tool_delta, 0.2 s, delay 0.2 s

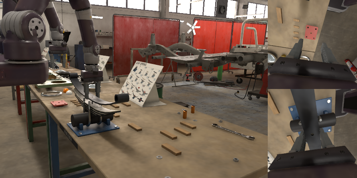R -196 266 1101, 0 100 0, -86 0 -52, 45. L -461 161 1437, 0 100 -1, -85 -1 -53, 58. Base. Camera 425, 0 20 98, 100 -2 0

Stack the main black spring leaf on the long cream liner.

R499500517500500500490 L500501500500500500500 B500500500
